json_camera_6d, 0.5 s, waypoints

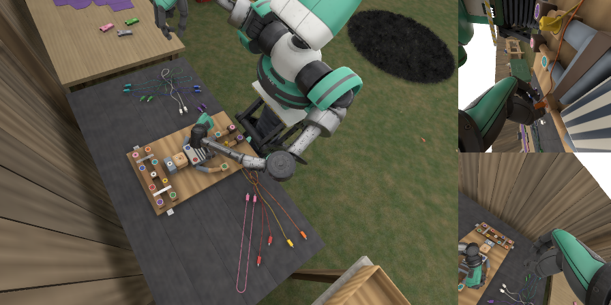R -158 -341 628, -12 46 88, -83 44 -34, 8, tips 22 31 125, 21 63 125, 5 45 116, -9 32 67, -20 34 61. L -143 -133 1049, -54 -18 82, -76 53 -38, 7, tips 21 -30 125, 21 -63 126, 5 -41 113, -9 -33 67, -20 -34 60. Base. Camera 928, 12 -46 -88
{"right": {"position": [-0.158, -0.341, 0.628], "rotation": [0.545, 0.771, -0.330, -0.830, 0.440, -0.342], "gripper": 0.008, "thumb": [0.022, 0.031, 0.125], "index": [0.021, 0.063, 0.125], "middle": [0.005, 0.045, 0.116], "ring": [-0.009, 0.032, 0.067], "little": [-0.020, 0.034, 0.061]}, "left": {"position": [-0.143, -0.133, 1.049], "rotation": [0.364, 0.829, 0.425, -0.759, 0.529, -0.380], "gripper": 0.007, "thumb": [0.021, -0.030, 0.125], "index": [0.021, -0.063, 0.126], "middle": [0.005, -0.041, 0.113], "ring": [-0.009, -0.033, 0.067], "little": [-0.020, -0.034, 0.060]}, "base": [0.000, 0.000, 0.000]}

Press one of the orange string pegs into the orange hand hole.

{"right": {"position": [-0.158, -0.341, 0.627], "rotation": [0.546, 0.771, -0.329, -0.830, 0.442, -0.342], "gripper": 0.008, "thumb": [0.022, 0.031, 0.125], "index": [0.021, 0.063, 0.125], "middle": [0.005, 0.045, 0.116], "ring": [-0.010, 0.032, 0.067], "little": [-0.019, 0.034, 0.061]}, "left": {"position": [-0.144, -0.129, 1.061], "rotation": [0.375, 0.830, 0.413, -0.762, 0.530, -0.373], "gripper": 0.013, "thumb": [0.021, -0.031, 0.125], "index": [0.021, -0.063, 0.126], "middle": [0.004, -0.057, 0.125], "ring": [-0.009, -0.033, 0.068], "little": [-0.019, -0.035, 0.060]}, "base": [0.000, 0.000, 0.000]}
